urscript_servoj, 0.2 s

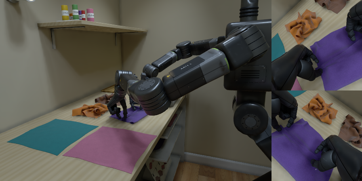R joints 86 29 -108 91 63 -48 72, 516 -54 823, -22 19 -96, 97 14 -20, 10, tips 15 29 124, 15 65 126, 7 44 72, -10 40 65, -21 39 59. L joints 60 28 -65 83 52 -72 42, 538 94 823, -27 -9 -96, -95 18 25, 10, tips 15 -30 124, 15 -64 125, 7 -44 74, -10 -41 65, -22 -39 59. Torso joints 296. Base. Camera 77 939 1191, 40 -89 -24, -91 -41 -2
servoj([1.4999, 0.5013, -1.8791, 1.5799, 1.1019, -0.8340, 1.2592]) # right
rq_move(228) # right
set_thumb([0.015, 0.029, 0.124]) # right
set_index([0.015, 0.065, 0.126]) # right
set_middle([0.007, 0.044, 0.072]) # right
set_ring([-0.010, 0.040, 0.065]) # right
set_little([-0.021, 0.039, 0.059]) # right
servoj([1.0460, 0.4851, -1.1390, 1.4537, 0.9141, -1.2569, 0.7343]) # left
rq_move(229) # left
set_thumb([0.015, -0.030, 0.124]) # left
set_index([0.015, -0.064, 0.125]) # left
set_middle([0.007, -0.044, 0.074]) # left
set_ring([-0.010, -0.041, 0.065]) # left
set_little([-0.022, -0.039, 0.059]) # left
set_torso([0.296])
set_base([0.000, 0.000, 0.0000])

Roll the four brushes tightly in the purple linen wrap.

servoj([1.4993, 0.5008, -1.8790, 1.5783, 1.1027, -0.8332, 1.2578]) # right
rq_move(227) # right
set_thumb([0.015, 0.029, 0.125]) # right
set_index([0.015, 0.065, 0.125]) # right
set_middle([0.007, 0.044, 0.073]) # right
set_ring([-0.010, 0.040, 0.066]) # right
set_thumb([0.015, -0.030, 0.125]) # left
set_index([0.015, -0.065, 0.126]) # left
set_middle([0.007, -0.045, 0.074]) # left
set_ring([-0.010, -0.040, 0.066]) # left
set_little([-0.021, -0.040, 0.059]) # left
